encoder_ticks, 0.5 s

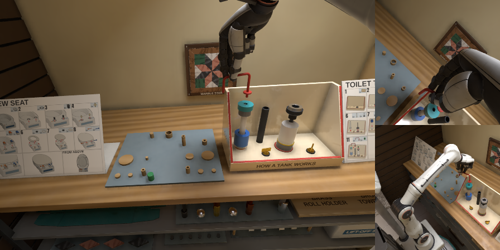R joints -4 -8 83 -17 82 -33, 557 79 341, 0 1 -100, 97 24 0, 3, tips 21 53 176, 34 76 178, 9 78 178, -14 60 80, -31 60 72. Torso joints 357. Base. Camera -14 215 531, 84 1 -54, -2 -100 -5
2004,1954,2990,1858,2975,1668,3,21,53,176,34,76,178,9,78,178,-14,60,80,-31,60,72,357,0,0,2048

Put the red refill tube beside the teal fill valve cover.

2152,1986,3025,1988,2942,1472,0,23,64,173,33,70,176,9,73,175,-15,60,79,-31,60,72,357,0,0,2048
